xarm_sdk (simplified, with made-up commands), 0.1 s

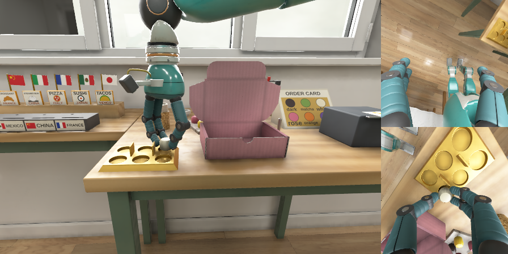R 513 -126 32, -1 0 -100, 90 43 0, 20, tips 0 -19 145, 12 18 147, -12 18 147. L 431 211 243, 0 0 -100, 0 -100 0, 126, tips 0 75 145, 12 -74 147, -12 -74 147. Base. Head -23 18. Camera 178 -37 168, 88 -37 -30, -39 -92 0
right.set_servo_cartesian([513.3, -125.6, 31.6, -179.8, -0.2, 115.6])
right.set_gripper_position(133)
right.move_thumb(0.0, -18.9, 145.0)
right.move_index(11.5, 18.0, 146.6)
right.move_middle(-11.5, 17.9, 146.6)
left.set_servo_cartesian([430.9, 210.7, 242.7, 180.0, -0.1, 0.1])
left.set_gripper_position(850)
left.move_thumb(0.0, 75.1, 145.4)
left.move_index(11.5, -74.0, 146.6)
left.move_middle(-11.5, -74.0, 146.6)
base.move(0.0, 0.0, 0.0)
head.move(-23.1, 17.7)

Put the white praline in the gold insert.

right.set_servo_cartesian([513.5, -125.8, 26.6, -179.9, -0.2, 115.6])
right.set_gripper_position(123)
left.set_servo_cartesian([430.9, 210.8, 243.2, 179.9, -0.1, 0.1])
base.move(-0.1, 0.1, 0.0)
